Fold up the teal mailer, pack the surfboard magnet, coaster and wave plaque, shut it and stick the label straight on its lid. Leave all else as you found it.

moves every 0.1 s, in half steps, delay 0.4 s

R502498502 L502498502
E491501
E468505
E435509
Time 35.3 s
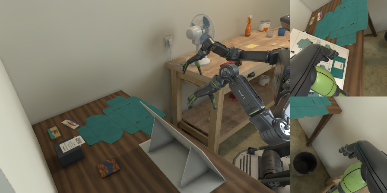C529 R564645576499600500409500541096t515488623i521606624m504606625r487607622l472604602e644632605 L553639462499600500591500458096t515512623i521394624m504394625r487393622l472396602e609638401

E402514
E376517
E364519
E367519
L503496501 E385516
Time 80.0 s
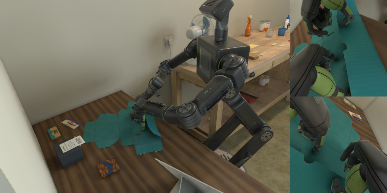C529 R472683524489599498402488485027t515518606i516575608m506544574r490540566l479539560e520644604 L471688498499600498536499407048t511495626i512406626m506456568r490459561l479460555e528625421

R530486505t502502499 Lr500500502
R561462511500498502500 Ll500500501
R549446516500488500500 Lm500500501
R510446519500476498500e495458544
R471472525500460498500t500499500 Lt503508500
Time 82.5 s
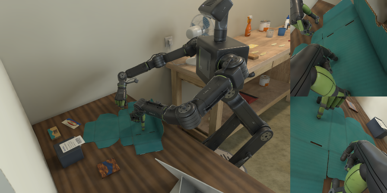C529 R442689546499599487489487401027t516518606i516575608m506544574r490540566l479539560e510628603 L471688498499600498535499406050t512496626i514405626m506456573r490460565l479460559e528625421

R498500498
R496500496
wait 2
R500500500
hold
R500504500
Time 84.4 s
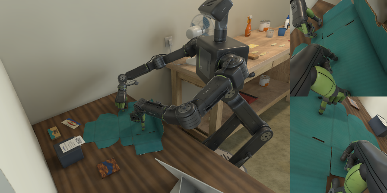C529 R442693546499599488488488401027t516518606i516575608m506544574r490540566l479539560e509630600 L471688498499600498535499406050t512496626i514405626m506456573r490460565l479460559e528625421

hold
hold
hold
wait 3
R501500492
R502500480
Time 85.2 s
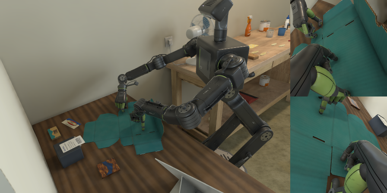C529 R442693546499599488488488401027t516518606i516575608m506544574r490540566l479539560e510630600 L471688498499600498535499406050t512496626i514405626m506456573r490460565l479460559e528625421

R503500474
R503500478
R502500482t500501500
R500500486
R499502490t500503499
Rt500503499
Rt500504499
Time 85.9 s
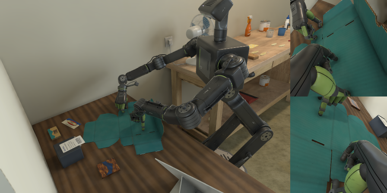C529 R442693544498599488488488401028t516516607i516575608m506544574r490540566l479539560e509631600 L471688498499600498535499406050t512496626i514405626m506456573r490460565l479460559e528625421

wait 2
R501498488t501505498
R501492488
R499486488
R500476486
R502472484t501505497
R502472482
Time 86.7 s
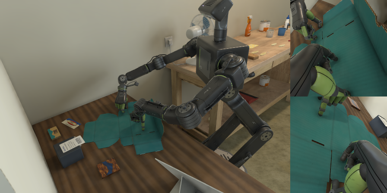C529 R442693544499599488488488401028t515516607i516575608m506544574r490540566l479539560e509631599 L471688498499600499535499406050t512496626i514406626m506456573r490460565l479460559e528625421

R502472480
R500474480
R500478480
R502480480
R502486484
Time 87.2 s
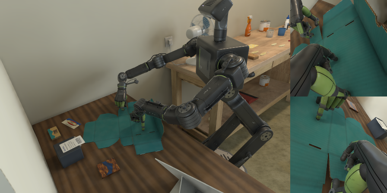C529 R442688543498599488488488401026t516518607i516575608m506544574r490540566l479539560e509629602 L471688498499600499535499406050t512496626i514406626m506456573r490460565l479460559e528625421

R499494490t500501500
Rt500499501
Rt499499501
Rt499499501
Rt499499500
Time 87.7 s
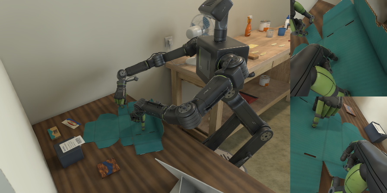C529 R443682540498599488488488401024t517521605i516575608m506544574r490540566l479539560e509627603 L471688498499600498535499406050t512496626i514405626m506456573r490460565l479460559e528625421

Rt499499500
Rt499499500
R500498500t499500500
R500496504496500500500t499500500
R499502512492500501500
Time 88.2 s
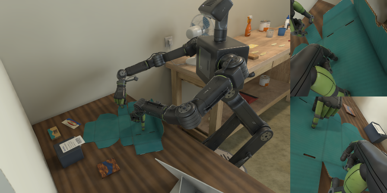C529 R443682540499599488488488401026t517519606i516575608m506544574r490540566l479539560e509627602 L471688498499600498535499406050t512496626i514405626m506456573r490460565l479460559e528625421

R496522520488500501500t501500500
R495538522488500501500t501500500
R497546512492500501500
R496542500496500502500
R498524482
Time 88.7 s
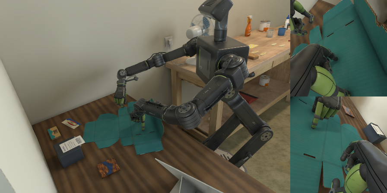C529 R442682542498599483489483402026t515518606i516575608m506544574r490540566l479539560e510629603 L471688498499600498535499406050t512496626i514405626m506456573r490460565l479460559e528625421

R501502470
R503482472502500500500
R503466474504500500500
R503456470508500499500
R505454458508500499500
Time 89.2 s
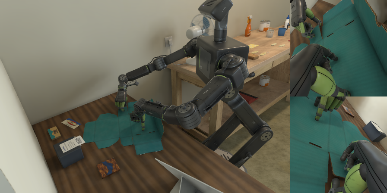C529 R442691542498597478489478403027t516518606i516575608m506544574r490540566l479539560e511633599 L471688498499600498535499406050t512496626i514405626m506456573r490460565l479460559e528625421

R506460444508500499500e481472490
R508472432510500499500
R508490426508500499500
R510510429504500498500
R508526434
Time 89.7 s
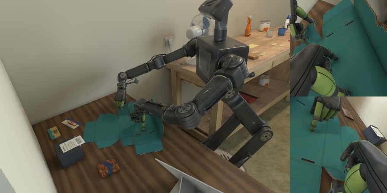C529 R443683535498598482489482402027t516518606i516575608m506544574r490540566l479539560e509630600 L471688498499600499535499406050t512496626i514405626m506456573r490460565l479460559e528625421

R507538442
R505546456
R503544472
R502526486
hold
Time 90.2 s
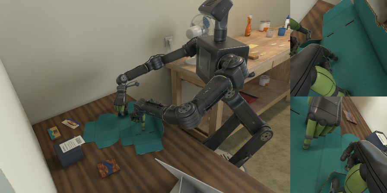C529 R445682517499599487489487401027t516518606i516575608m506544574r490540566l479539560e505628591 L471688498499600498535499406050t512496626i514405626m506456573r490460565l479460559e528625421

hold
R497466528t499498501i500503500 Lt503503499
R491432557t498491511i499512513 Lt503493499i501507501l500500499
R488422573t498483517i499523517e500458568 Lt504478498i502523501m500500498r500500498l500500498
R496432568t498475514i499523512e503462563 L513534489t504463495i503540498m500500497r500500497
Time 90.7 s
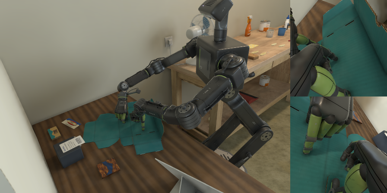C529 R446690510499599487489487401027t516518606i516575608m506544574r490540566l479539560e505632584 L471688498499600498535499406050t512496626i514405626m506456573r490460565l479460559e528625421

R529446542504500498500t499481506 L513492489t505462494i504542497m500500497l500500498
R567460510506502499500t502490501i500505500 L514444487t504474496i504534498m500500497r500500497l500500498
R596474489506502499500t501496500 L525408479t500532502i500479499m500501504r500499503l500501503
R605486478508504497500 L546402469498498502500m500501504r500500505l500501503
R582498469510504497500 L555434464498498504500t499531502m500500505e532460447
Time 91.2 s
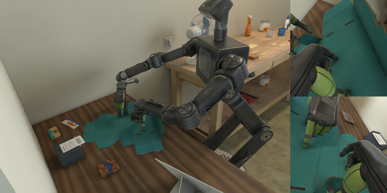C529 R445674525498599488488488401061t514496624i515601624m506544574r490540566l479539560e507623601 L471687498499600499535499406025t514475624i514415627m506456570r490460563l479460557e528625420

R537500476 L533472478i499492499m500499502l500500501
hold
hold
hold
hold
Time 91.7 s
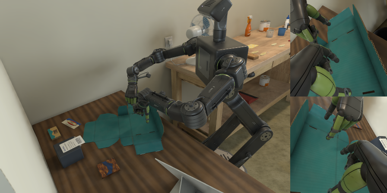C529 R467670521499600495485495401069t515489623i515604624m506544574r490540566l479539560e510621610 L481669490499600496537497407049t515497624i515409626m506457574r490460566l479461559e534615409

hold
hold
R522504480508502499500 L529478479
R539514462514504500500 L557460458500498502500
R534538468 L579454441499498506500
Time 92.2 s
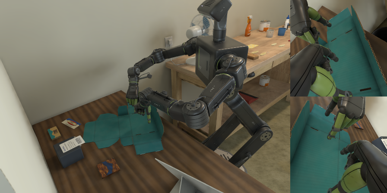C529 R466671521500600495485495401069t515489623i515604624m506544574r490540566l479539560e510621610 L480670490500600496536496407051t515499624i515408625m506456574r490460566l478461559e533615409

R516560488504500500500 L590466432499498506500
R504556500 L593490430499494508500
R500538502 L593516430497492512500
R502520502 L586538431494492513500
L573554440496492514500
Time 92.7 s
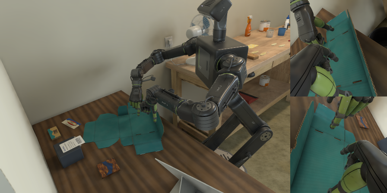C529 R472675516500600501484501401069t515489623i515604624m506544574r490540566l479539560e509622606 L491663483497600496537497407051t515499624i515408625m506456574r490460566l478461559e543611400

L541570460497494510500
R500498502 L506578483
L491566495
L490542499
L498518500
